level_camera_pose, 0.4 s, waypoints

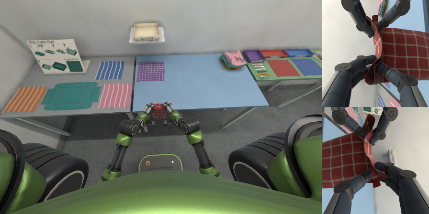R 26 642 360, -54 14 83, 0 -99 17, 0, tips 0 -5 144, 12 7 146, -12 8 146. L -52 649 357, 49 14 86, 0 99 -17, 0, tips 0 6 143, 12 -6 145, -12 -8 145. Base. Camera 1634, 0 88 48, 100 0 0
R506660340446514583500401517000t500500500i500500500m500500500 L487662339549514586500599483000t500500500i500500500m500500500 B500500500

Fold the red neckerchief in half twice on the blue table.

R506664344446519582500402522001t500505498i500494498m500496498 L487665343549519585500598478000t500486493i500512495m500511495
